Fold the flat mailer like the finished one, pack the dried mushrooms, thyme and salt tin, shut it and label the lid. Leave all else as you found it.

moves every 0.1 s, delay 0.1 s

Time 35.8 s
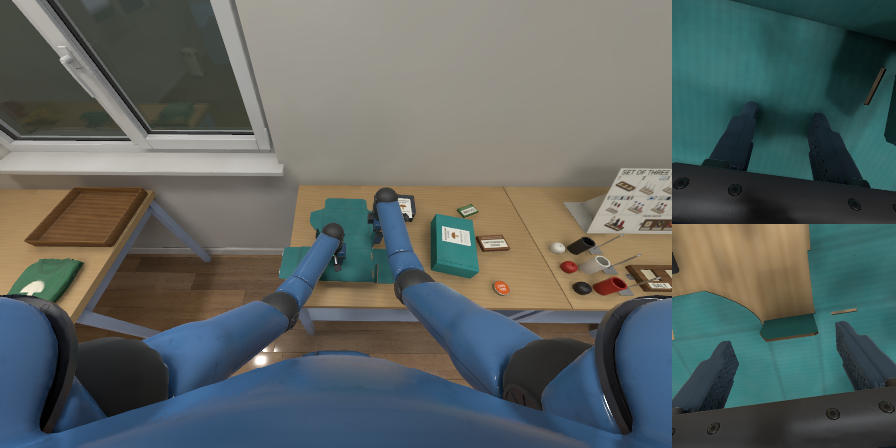C555 R543702383500600508497508400094e550638299 L498723356500600501400500500050e466644286 E500555

hold
hold
R500501502
R500502503
hold
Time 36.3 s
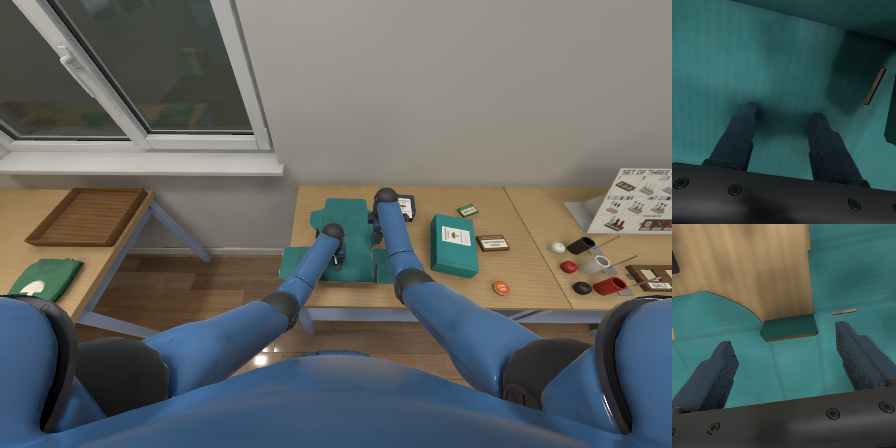C555 R543702383500600508497508400094e550638299 L498723356500600501400500500050e466644286 E500555

hold
hold
R500518500498500500500
R500533499
R500530496498500500500
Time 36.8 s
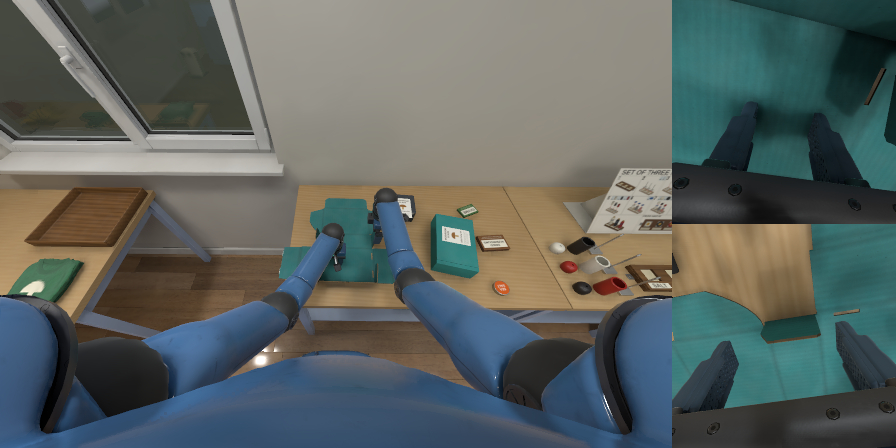C555 R543708383500600506497506400094e550637301 L498723356500600501400500500050e466644286 E500555

R500519493498500500500
R500508492
R499500491499500500500
R499492488498500500500
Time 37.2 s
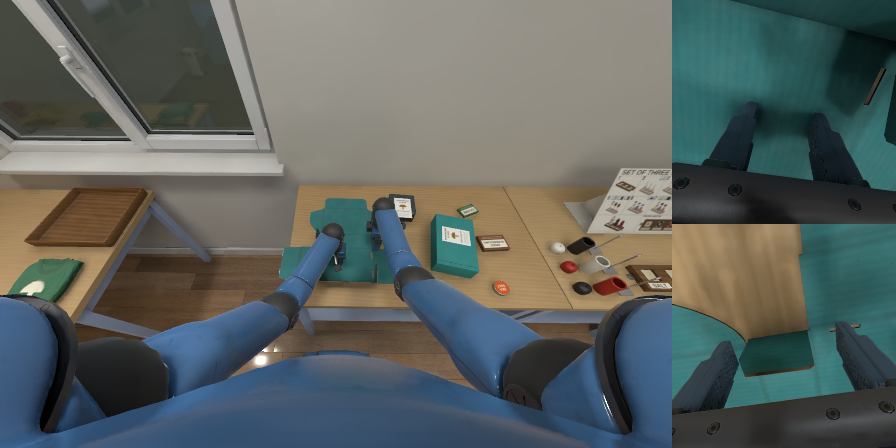C555 R543714379500600504497504400094e550639299 L498723356500600501400500500050e466644286 E500555

R500487486496500500500
R500487483495500500500
R499489482495499501500
R499491481495499501500
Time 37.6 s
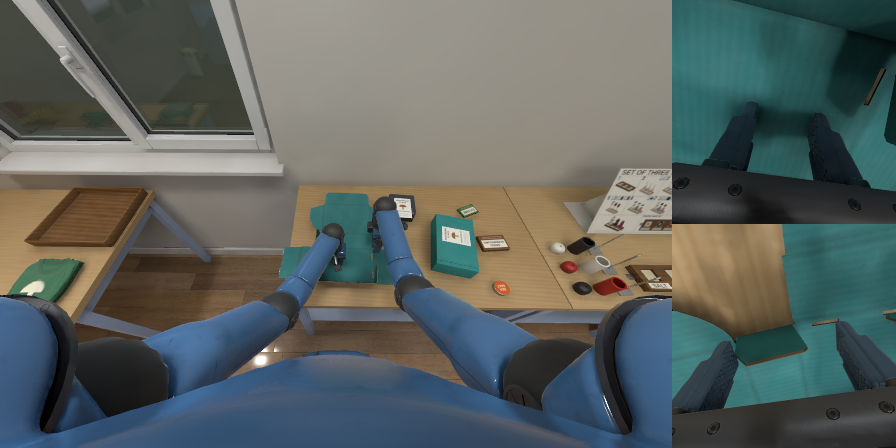C555 R542708374500600501497501400094e550642294 L498723356500600500400500501050e466644286 E500555

R500493480495500500500
R499497477493500500500
R499500476490500500500
R499502475488500500500
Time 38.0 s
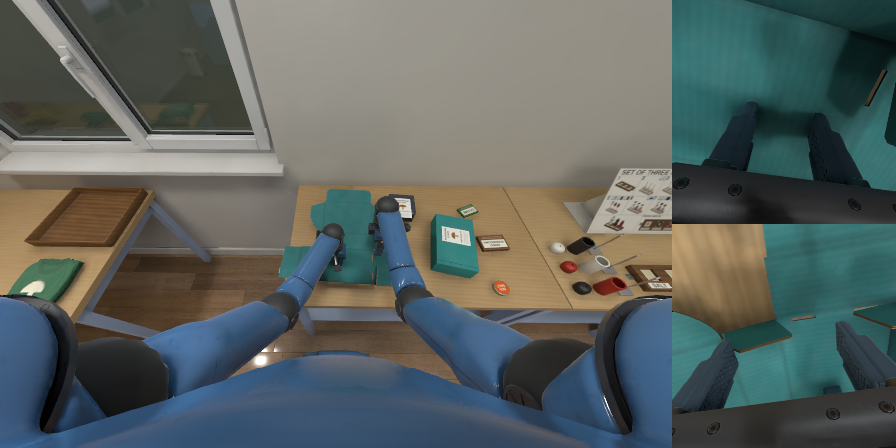C555 R542702367500600497497497400094e551645289 L498723356500600501400500501050e466644286 E500555

R499505474487500501500
R499509474487500501500
R500513475487500501500
R500517476488500500500
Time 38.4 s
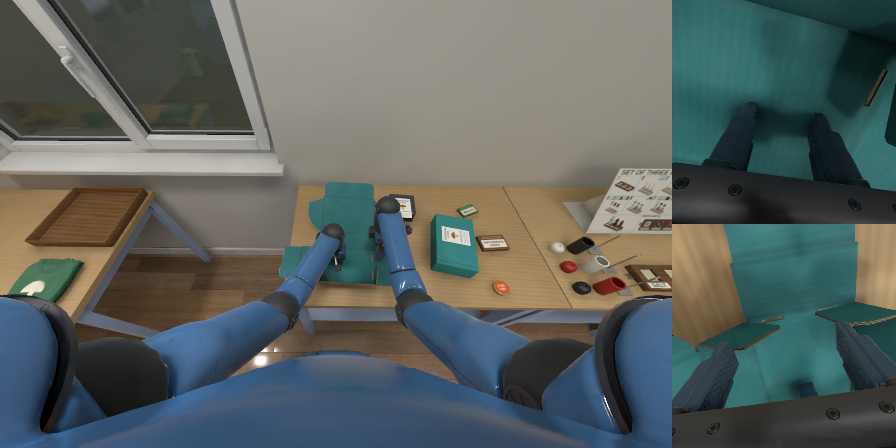C555 R542700359500599487497487401093e551646288 L498723357500600501400500501050e466644287 E500555

R500521478490500500490
R501524485497500500500
R502526493504500500478
R503524500503501500500
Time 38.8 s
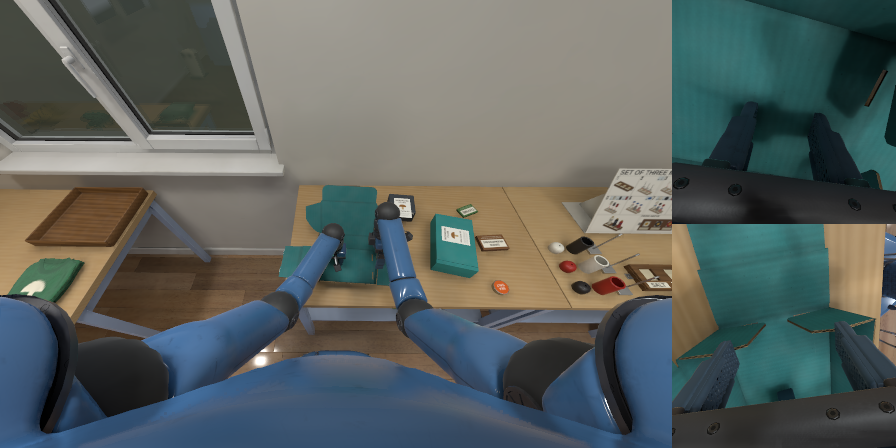C555 R542702353500599489498489401087e552650280 L498723357500600501400500501050e466644288 E500555

R502517505499501501477
R501514508498500501500
R501512508500500500495
R501514508504501500500
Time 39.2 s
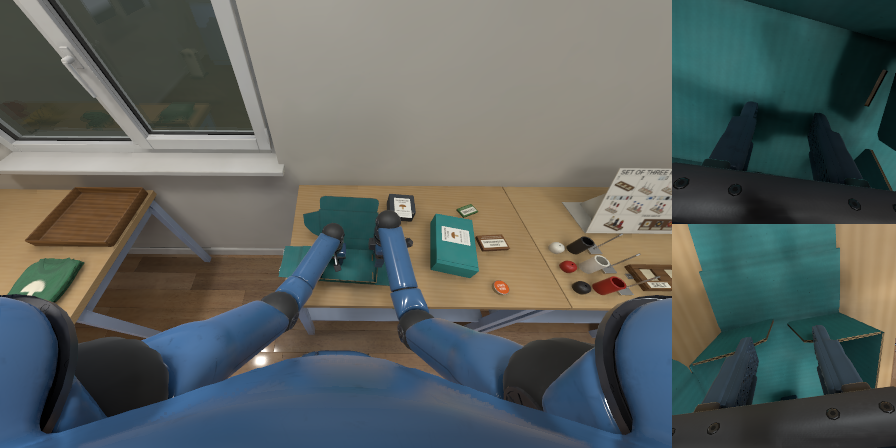C555 R542705353500600494498494400048e552650278 L498723357500600501400500501050e466644287 E500555

R501516508506501500495 L498509497499500500485
R501517506503500500500 L497491497
L495469498498501501469
R500515504 L496453504
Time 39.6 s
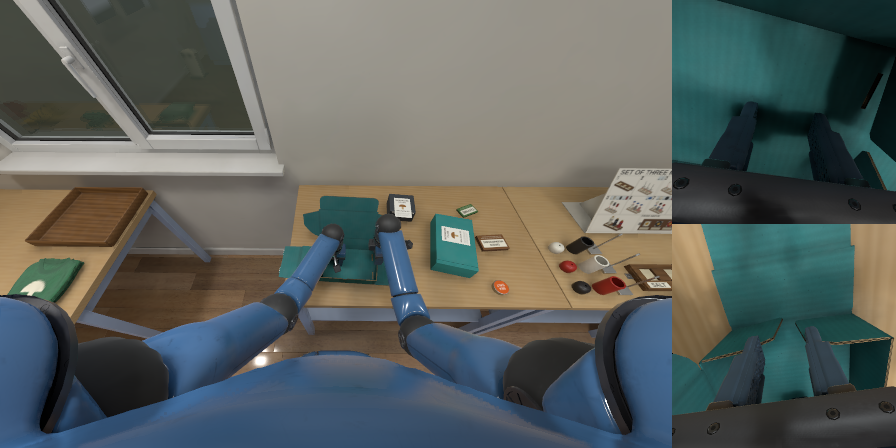C555 R542706354501600502497502400040e552651275 L497719355500600501400500501050e464646284 E500555

L494452504499502501460
R500515503498500501500 L483460504499502501471
R500515502498500501511 L470470505499502501479
R499515503 L459484506
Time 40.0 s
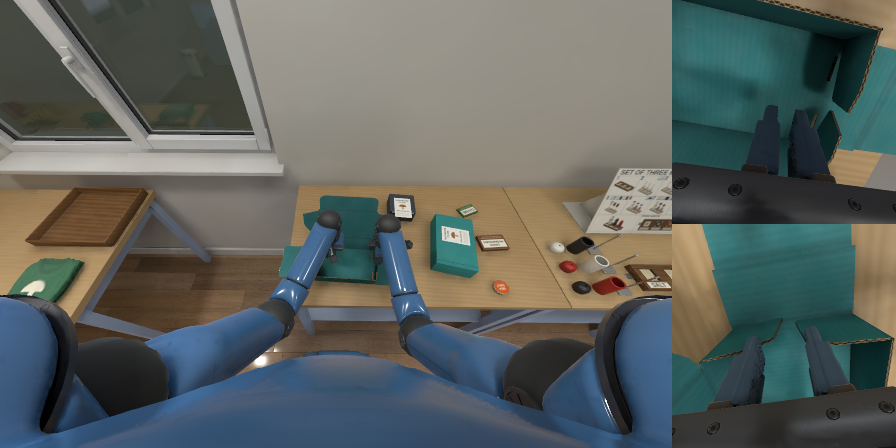C555 R542706354500600503497503400040e552651275 L491699356499600501400499503000e461647282 E500555

R498515503 L452495506499501501500
L449501505499502501500
L450503506
L451509507500501501500
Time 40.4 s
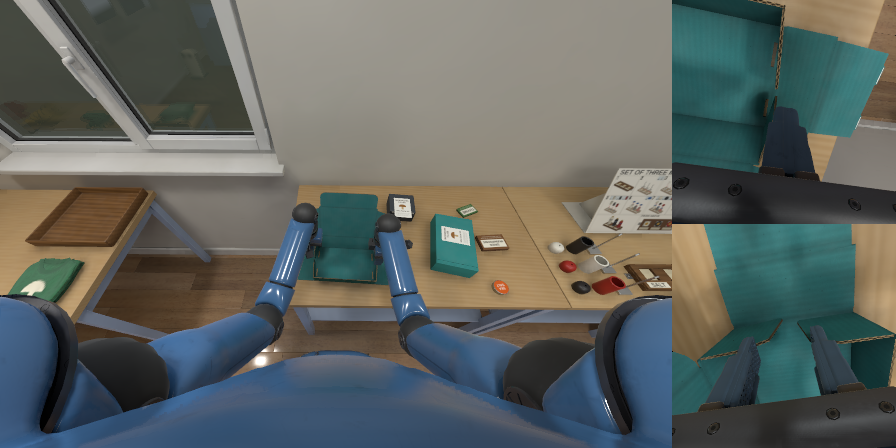C555 R542705355501600503496503400049e552651275 L470696356499600500400498506000e454649280 E500555

L452515507500502501500
L456524506499502501500
L461532506
L463536506500501502500
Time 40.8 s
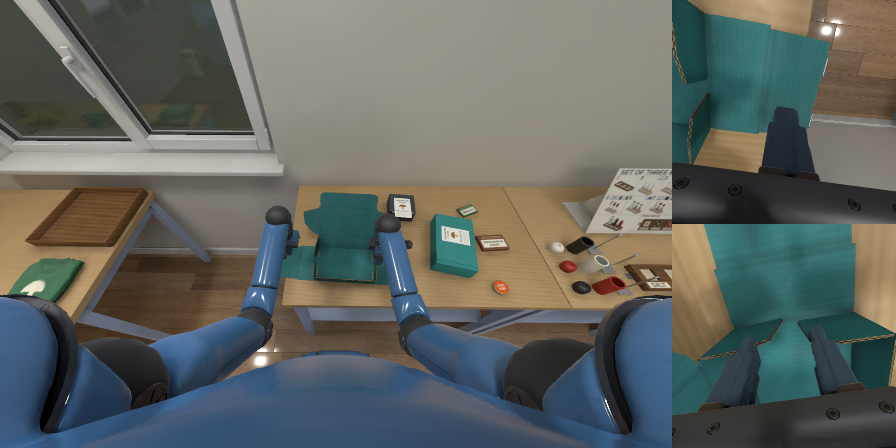C555 R542705355501600504496504400049e552651275 L450703357498600500400498508000e448650279 E500555

L466534506500502502500
L480521505
L494508505
hold
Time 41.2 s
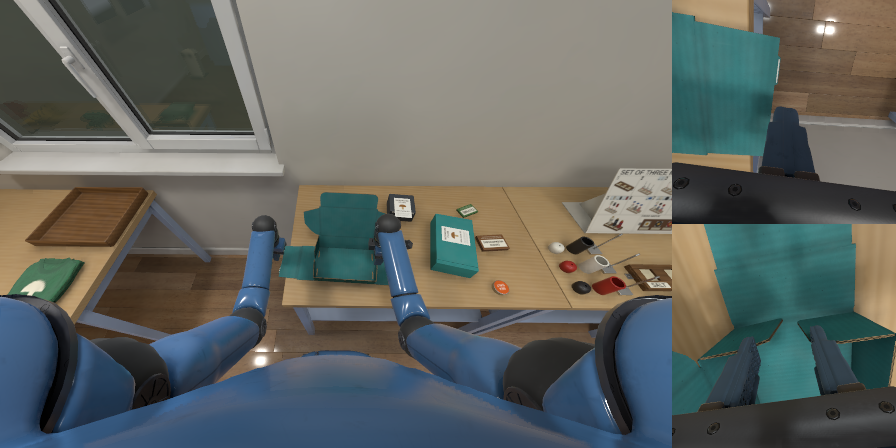C555 R542705355501600504496504400049e552651275 L438714358497600500401497510000e446650279 E500555

hold
hold
hold
L500504506
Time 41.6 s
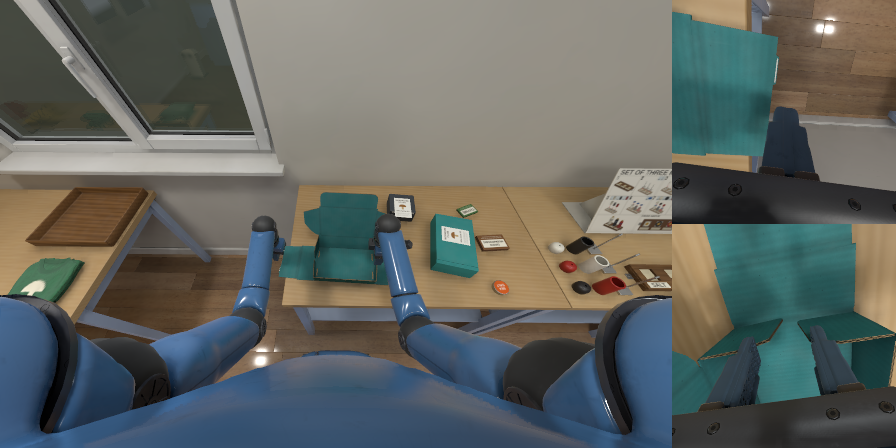C555 R542705355501600504496504400049e552651275 L438714358496600501401496510000e445650279 E500555

L500504507
hold
hold
R500518500497499501476
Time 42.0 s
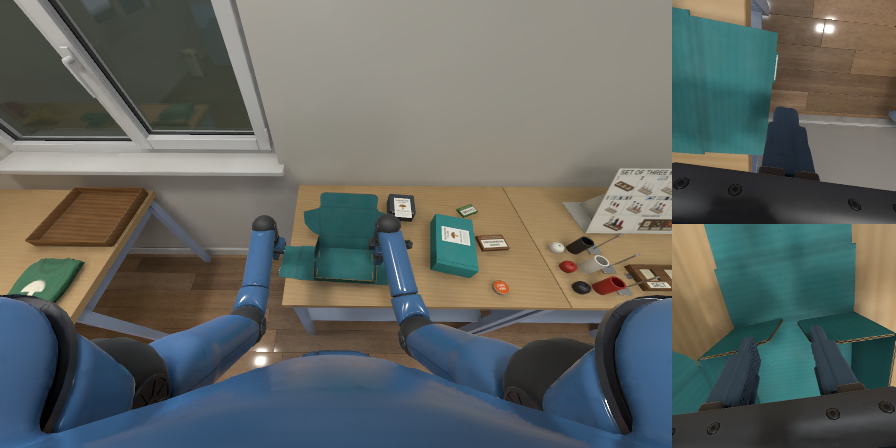C555 R542705355501600504496504400049e552651275 L438714359496600501401496510000e445649280 E500555

R501518498
hold
hold
hold
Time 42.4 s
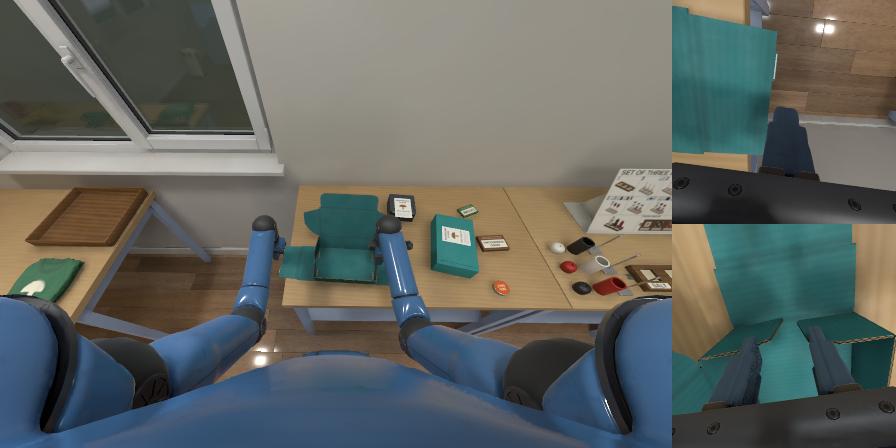C555 R542707353500600503497503400028e552651273 L438715358496600501401496510000e446649279 E500555

R501511500497499500506
R500509501
R498509501
hold
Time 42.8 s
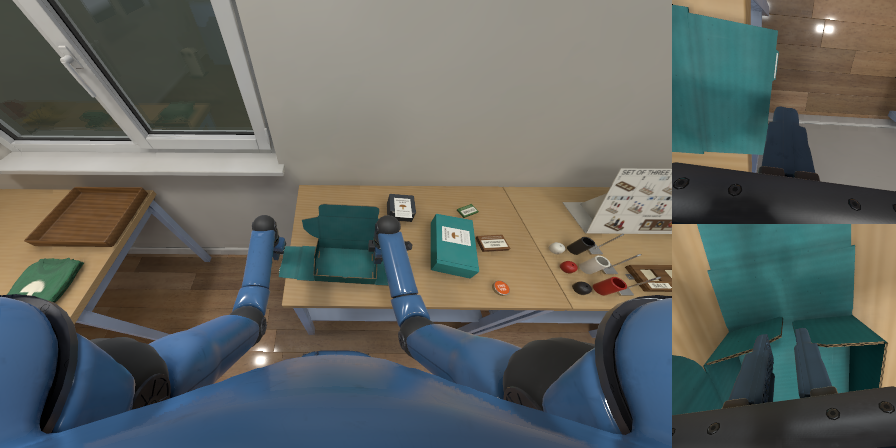C555 R542707354501600502497502400031e552651274 L438714358496600501401496510000e445649279 E500555

R499512500499500501500
hold
hold
hold
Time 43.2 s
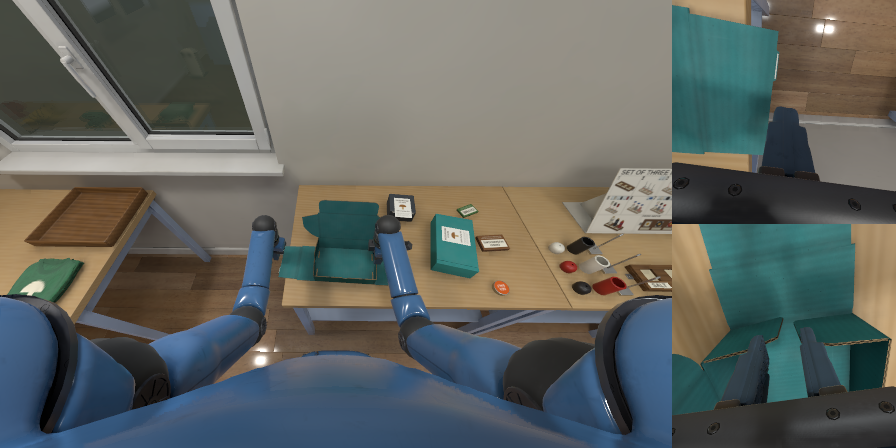C555 R542706354500600502497502400032e552651274 L438715358496600501401496510000e445649279 E500555

L499515502500502500500
L498527502500503500500
L499523502
L501514503
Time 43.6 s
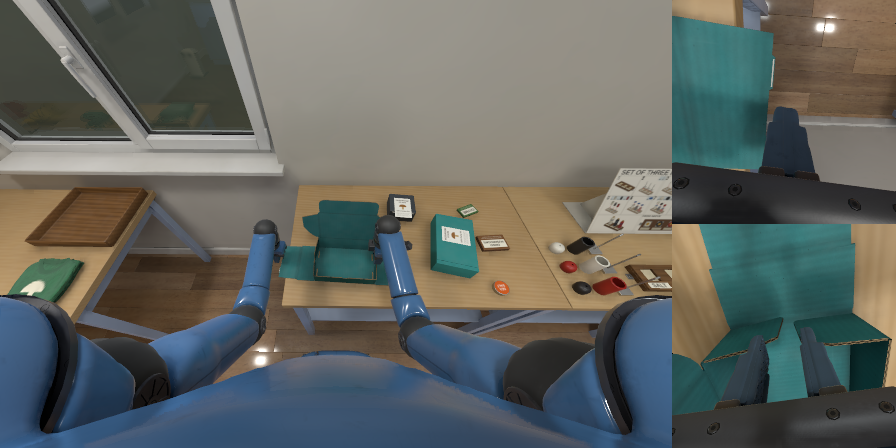C555 R542706354500600502497502400032e552651274 L438722358496600501401496513000e445649280 E500555

L503507503
L504503502
L505501502
L505501502
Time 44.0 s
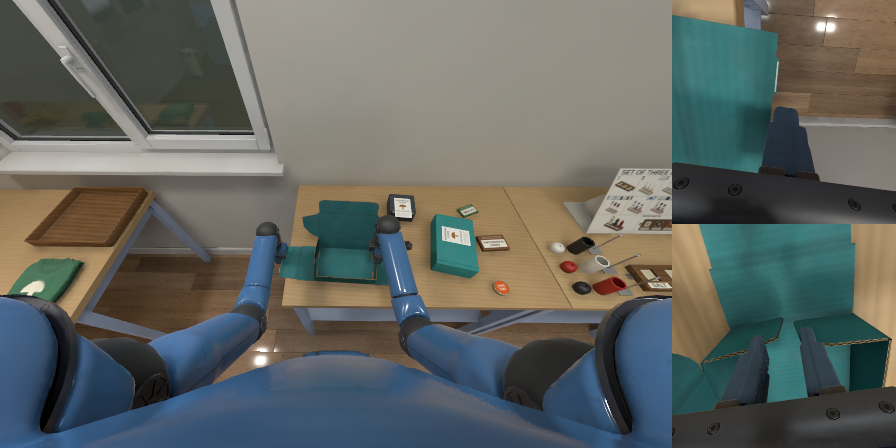C555 R542706354500600502497502400032e552651274 L439724358496600501401496512000e446649280 E500555

L503501502
L503500502
L503497502
L503495502500501499500
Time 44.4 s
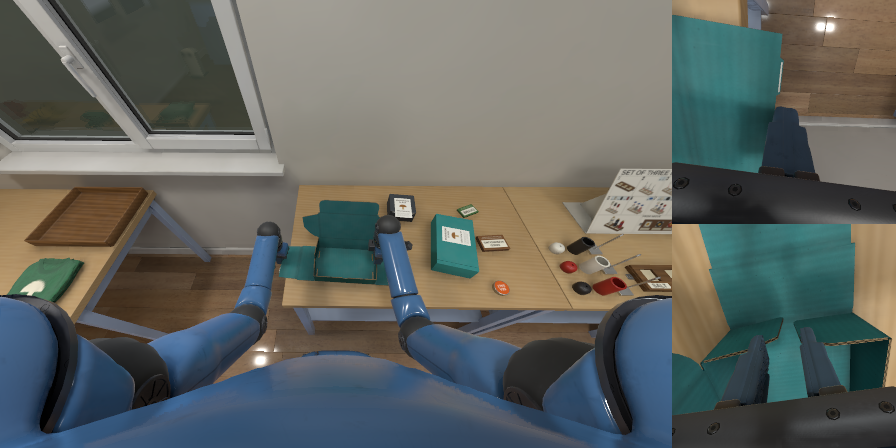C555 R542706354500600502497502400032e552651274 L440723358496600501401496512000e446649280 E500555

L503496502505501498500
L503498502511500498500
L504500501513500498500
L504500501512499498500
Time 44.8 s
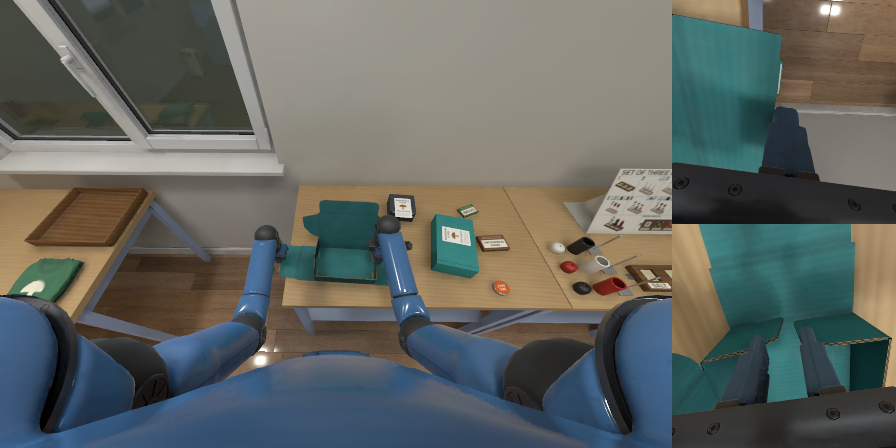C555 R542706354500600502497502400032e552651274 L440721358497599514401496512000e446652271 E500555

L504500501507493498500
L503499501502487498500
L503495501499491492500
L503490502498497485500
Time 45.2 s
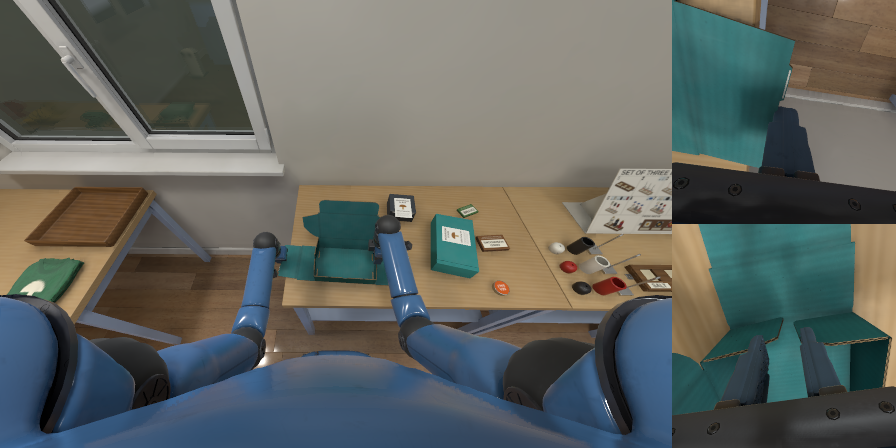C555 R542706354500600502497502400032e552651274 L440720358501598520400501499000e446653267 E500555

L505487502498500482500
L507488502497501482500
L508490502496501482500
L509492502496501481500
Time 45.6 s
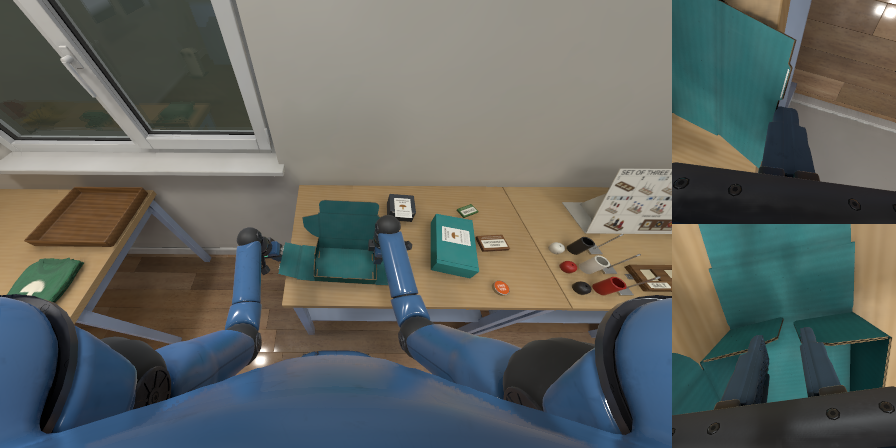C555 R542706354500600502497502400032e552651274 L442714357527595516404527499000e443652271 E500555

L510494502497502481500
L512496502497502483500
L520502502498503489500
L526505501500504495540
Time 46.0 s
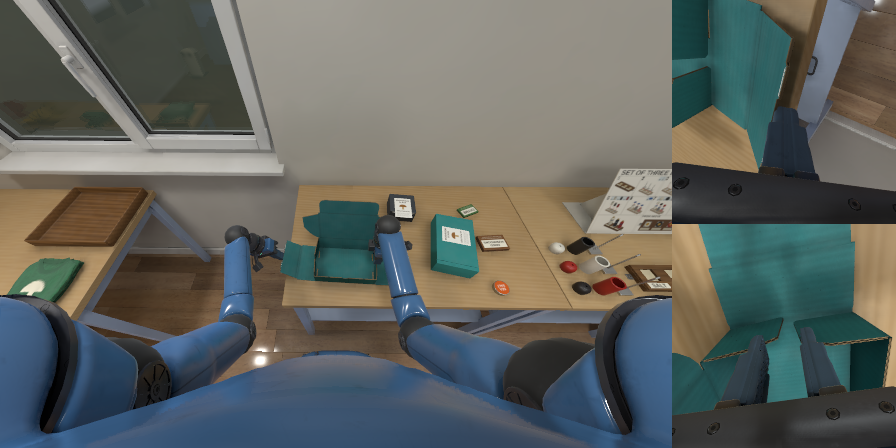C555 R542706354500600502497502400032e552651274 L447712358549587512413549501000e440650275 E500555

L525496500501503500540
L522484500501502503540
L524479500501502504540
L528479500500501503540
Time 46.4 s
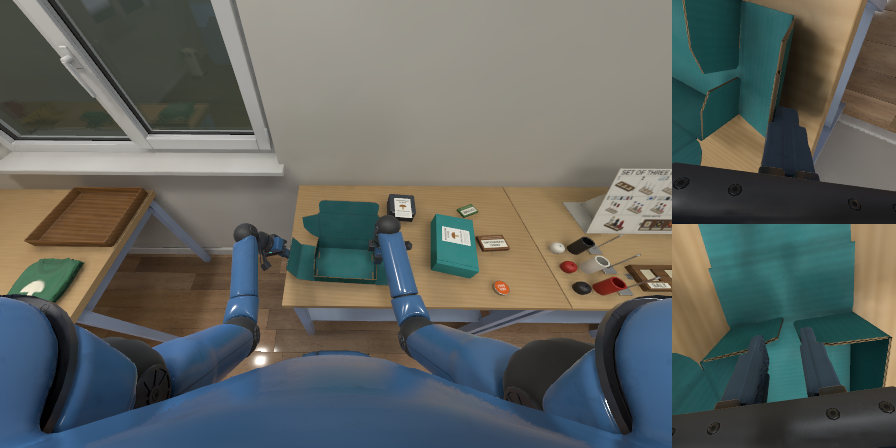C555 R542706354500600502497502400032e552651274 L457706357547588512412546505008e443651272 E500555

L530484500500500502540
L530491500500500502538
L530499500499500502500
L528505500499500503496
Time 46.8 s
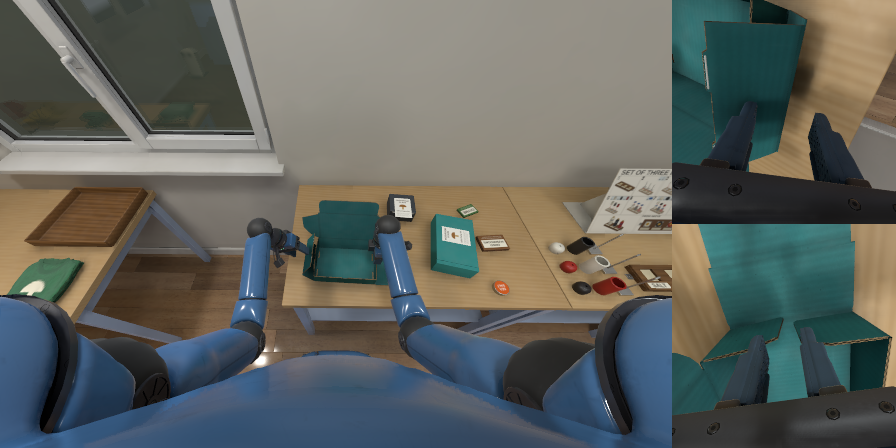C555 R541706354500600502497502400032e552651274 L469701356544589512410543505060e447652270 E500555

L526510500500500504500
L525513500500500506488
L525511500501500511500
L524509501503500515500
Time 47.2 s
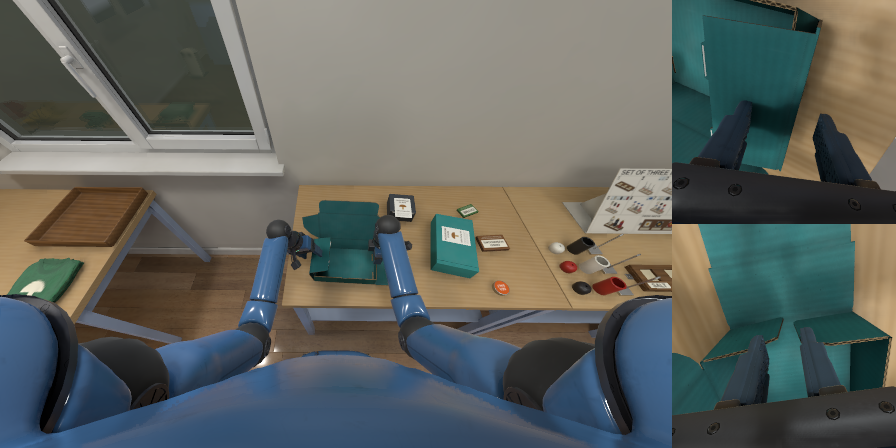C555 R542706354500600502497502400032e552651274 L480704356534593513406534505049e451652269 E500555

L517512502506499516500
L507515503509498516500
L501516504511499515500
L498516505513499513500
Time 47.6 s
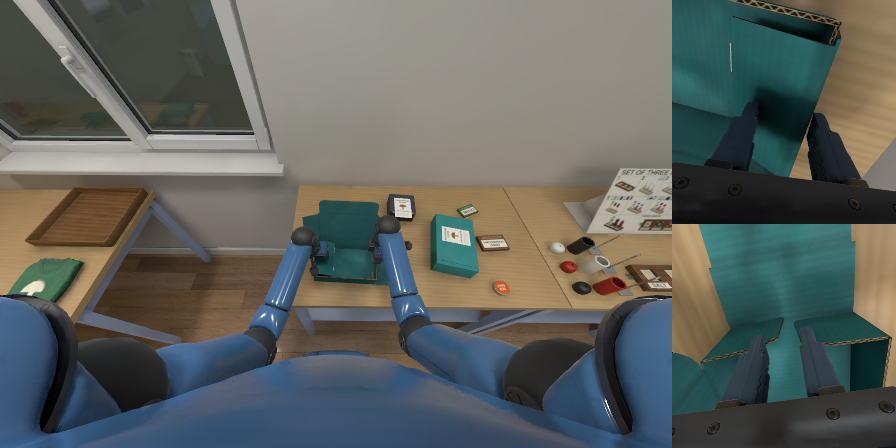C555 R541706354500600503497503400032e552651274 L485709356511596525401510506048e454653266 E500555

L497516506514499511497
L496516506514500510500
L495514506511500507490
L493512505508500504483
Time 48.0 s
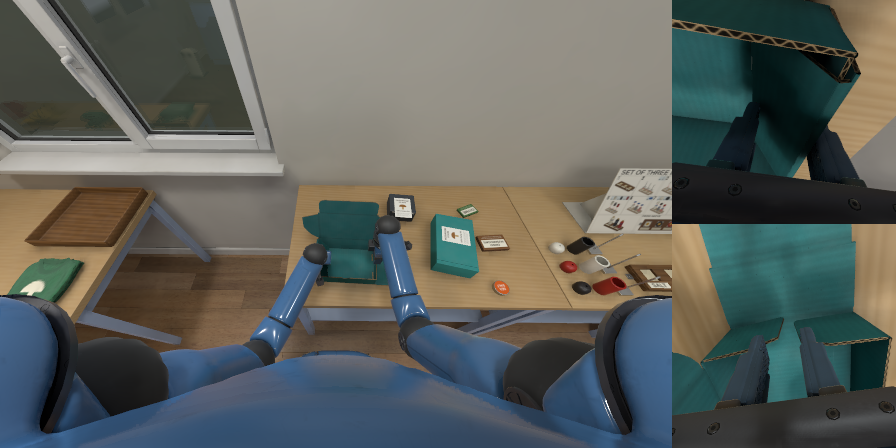C555 R541706354500600503497503400032e552651274 L483715357497590544400494505039e453654259 E500555

L493508505506501504500
L494506504504501505490
L493504503502500505500
L495504503501500504500
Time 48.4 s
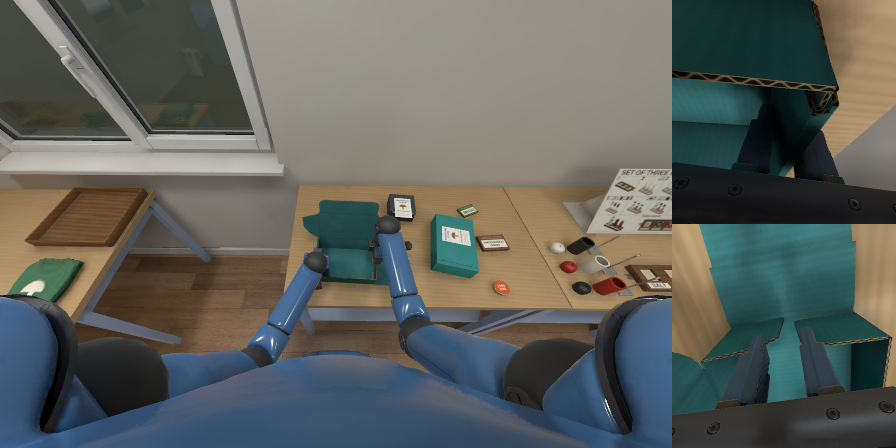C555 R541706354500600503497503400032e552651274 L481716358494586550401489506023e452654257 E500555

L494506503
L494508503500499503490
L494512503
L497517502
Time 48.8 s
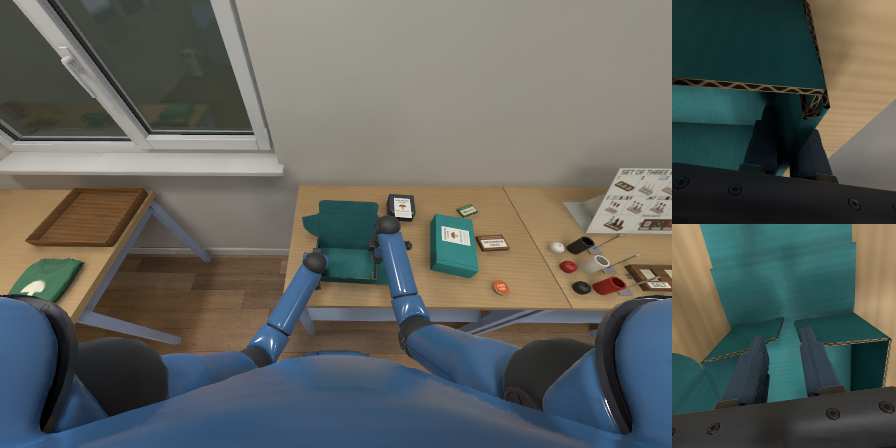C555 R542707354500600503497503400032e552651274 L480716359493585551401488506017e452654257 E500555

L497520502
L497522502
L497521501498500504510
L496518501
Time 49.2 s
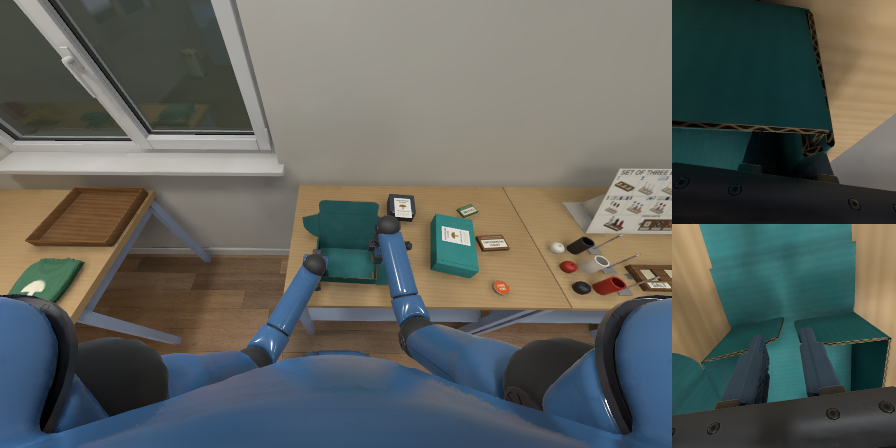C555 R542707354500600503496503400032e552651274 L480719359494585552401490506018e452654257 E500555

L496517501
hold
hold
L497513502500499503491
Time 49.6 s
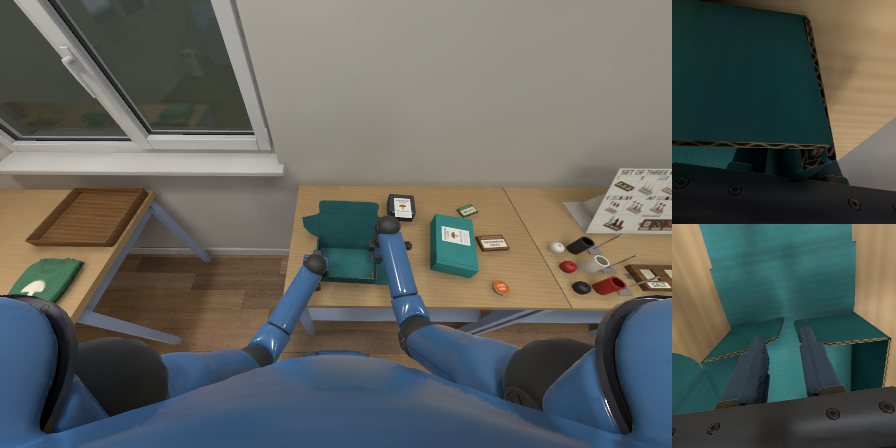C555 R541707354500600503497503400032e552651274 L479720358492586550401488506028e452654258 E500555

hold
hold
hold
L498512503502499501497
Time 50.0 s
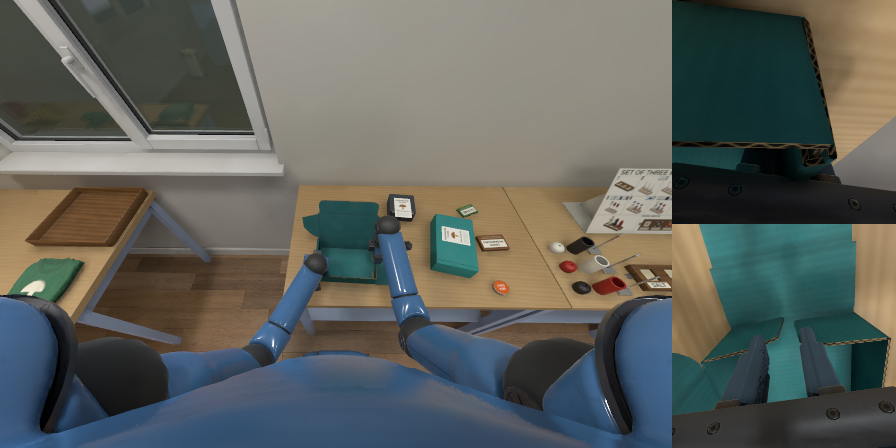C555 R542707354500600504497504400032e552651274 L479721359492587549401487507019e452654259 E500555

R499512500497500500507 L497510503502499501503
R498512500 L496505503
R498512500 L496503503
R498512500497499501500 L497502503
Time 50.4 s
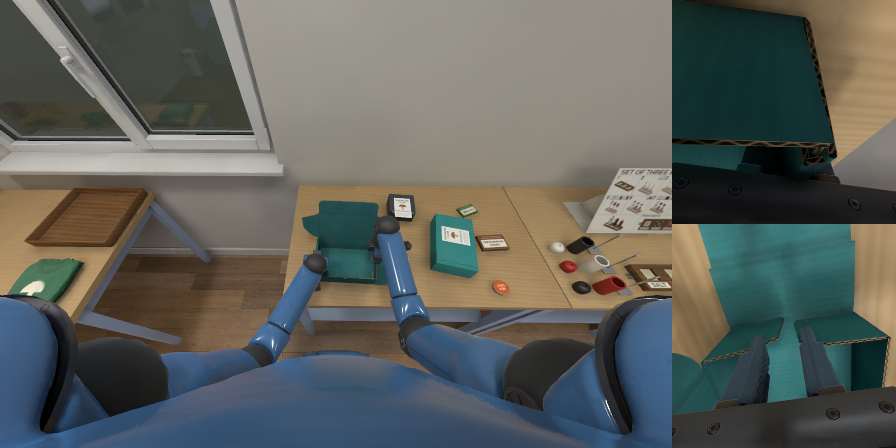C555 R541706354501600503496503400032e551651274 L479720358492587549401488506022e452654258 E500555

L498504503502500502490
L500507503501500501490
L500510502
L500514502
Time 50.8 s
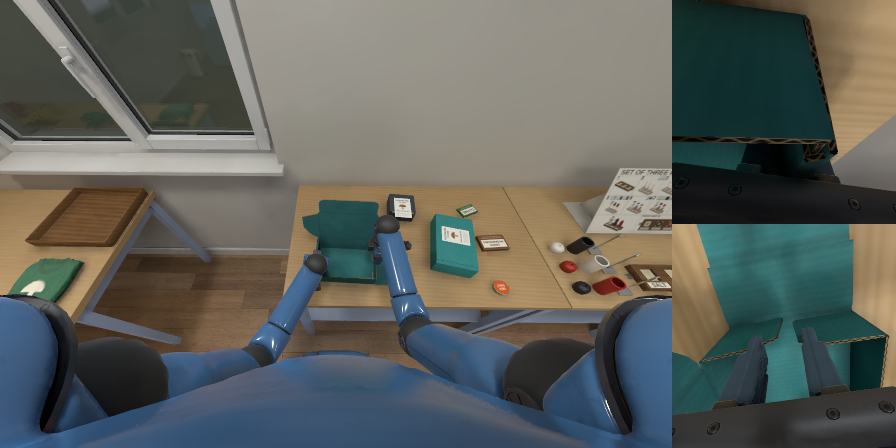C555 R541706354500600502496502400035e552651275 L480720359493586550401488506018e452654259 E500555

L499516502
hold
L497517502501500504504
L495518502
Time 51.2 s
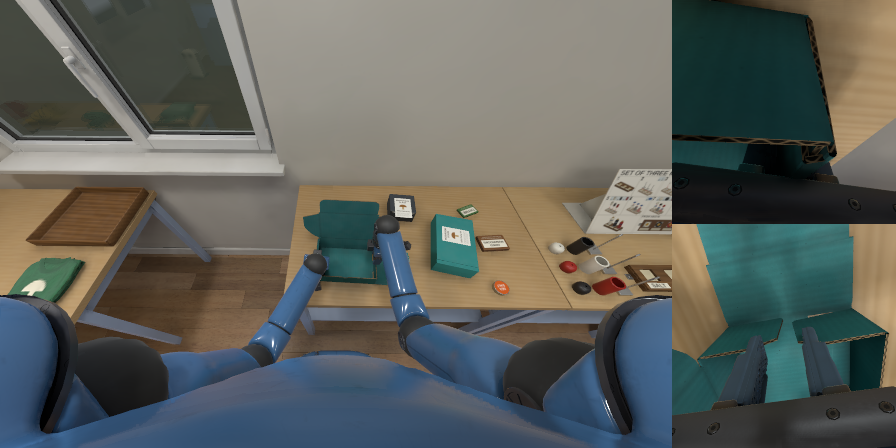C555 R541706354500600503496503400035e552651275 L480721359493586550401488506022e453654259 E500555

L495516502
L495516503501499502500
hold
L496516503
